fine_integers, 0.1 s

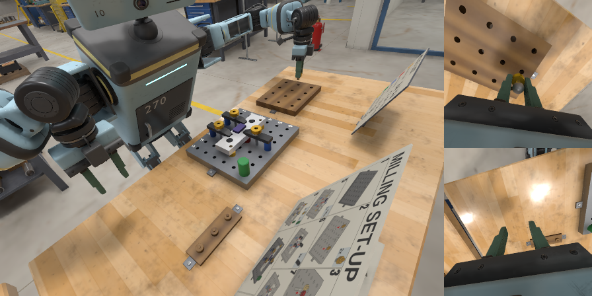R 379 -337 173, 0 0 -100, 0 100 0, 45. L 396 479 83, -1 -1 -100, -27 96 0, 25. Base. Camera 812 -376 508, -58 49 -65, 73 66 -15
37879,-33673,17323,-14,31408,-3,4517,39572,47874,8348,4209,-31023,74,2462,0,0,0

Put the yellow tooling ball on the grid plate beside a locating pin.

37904,-33713,17322,-16,31410,3,4517,40573,44229,10647,3924,-31010,-25,1352,1,-2,0
